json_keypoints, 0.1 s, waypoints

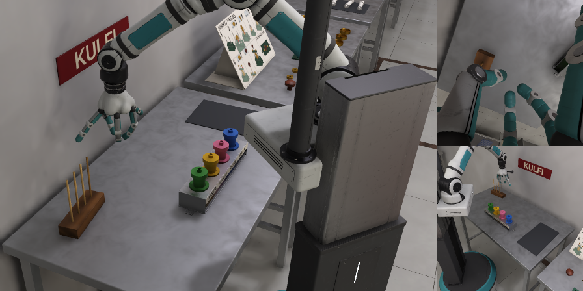R 405 502 234, 1 -1 -100, -94 -34 0, 24, tips 0 -22 146, 113 -37 129, 11 15 147, -11 15 147, -112 -36 129. Base. Camera -965 883 1123, 74 -39 -55, -44 -90 4
{"arm": {"points": [404.0, 503.2, 353.6, 425.4, 509.9, 233.6, 384.0, 495.0, 233.5], "thumb": [0.0, -21.8, 146.4], "index": [112.8, -36.9, 129.1], "middle": [11.1, 15.5, 146.8], "ring": [-11.4, 15.4, 146.6], "little": [-112.5, -36.4, 129.2]}, "base": [0.0, 0.0, 0.000]}

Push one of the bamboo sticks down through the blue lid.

{"arm": {"points": [397.4, 563.0, 358.3, 416.1, 572.0, 238.4, 380.2, 553.7, 238.2], "thumb": [0.0, -18.8, 146.6], "index": [112.8, -35.9, 129.1], "middle": [10.1, 14.5, 146.8], "ring": [-10.4, 14.4, 146.6], "little": [-113.5, -36.4, 129.2]}, "base": [-0.4, -0.3, 0.000]}
